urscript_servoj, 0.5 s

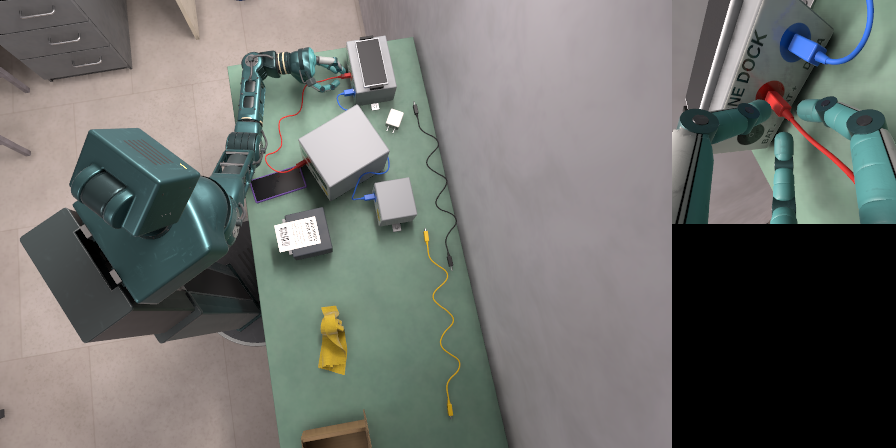R joints -50 39 51 -97 -83 -89, 598 261 47, 70 -46 -55, -46 30 -84, 28, tips 0 -22 152, 19 11 152, -19 11 153. Torso joints 557. Base. Camera 177 -294 1253, 12 16 -98, 80 -60 0
servoj([-0.8757, 0.6832, 0.8844, -1.6927, -1.4531, -1.5535])
rq_move(208)
set_thumb([0.000, -0.022, 0.152])
set_index([0.019, 0.011, 0.152])
set_middle([-0.019, 0.011, 0.153])
set_torso([0.557])
set_base([0.000, 0.000, 0.0000])

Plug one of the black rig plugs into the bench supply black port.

servoj([-0.9349, 0.6639, 1.0228, -1.6843, -1.4977, -1.6788])
rq_move(207)
set_thumb([0.000, -0.022, 0.153])
set_base([0.000, 0.000, -0.0002])
